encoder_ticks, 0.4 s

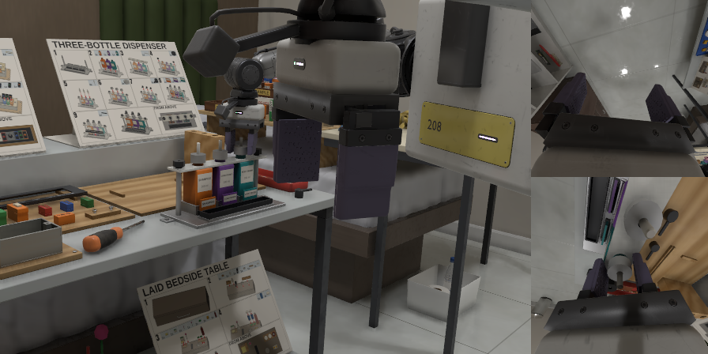R joints 71 115 -87 120 90 -74 -48, 231 -587 136, 0 0 -100, 81 -59 0, 40. L joints 107 60 -95 102 101 -98 42, 506 347 294, 0 0 -100, 0 -100 0, 94. Torso joints 298. Base. Camera 719 740 400, -37 -90 -23, -93 38 4
2854,3358,1061,3418,3072,1211,1497,40,3270,2725,963,3204,3192,937,2531,94,298,0,0,2048

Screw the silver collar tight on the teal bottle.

2852,3358,1064,3420,3068,1211,1229,0,3271,2725,964,3204,3193,936,2531,94,297,0,0,2048
